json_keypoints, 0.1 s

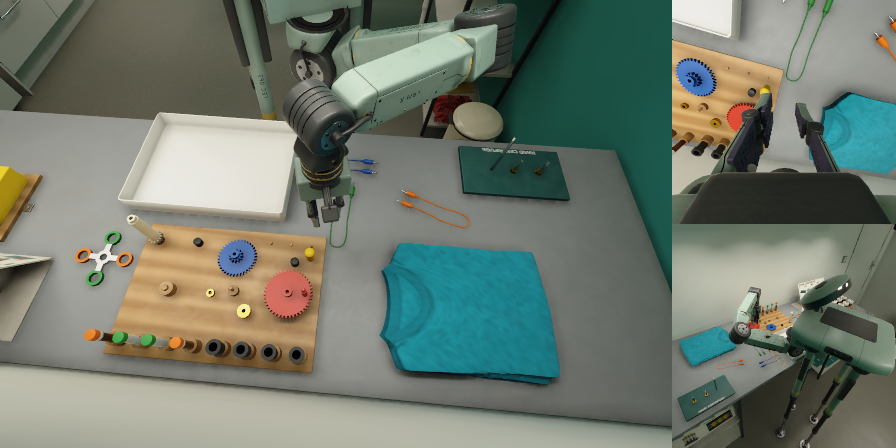R 598 -108 190, 0 1 -100, 17 99 1, 29. Base. Camera 875 -183 720, -42 14 -90, 33 95 0
{"arm": {"points": [598.8, -108.8, 310.4, 594.2, -132.3, 190.2, 602.6, -83.5, 190.6]}, "base": [0.0, 0.0, 0.000]}

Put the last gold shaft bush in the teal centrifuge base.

{"arm": {"points": [604.6, -178.2, 309.4, 600.5, -202.5, 189.4, 608.8, -153.7, 189.4]}}
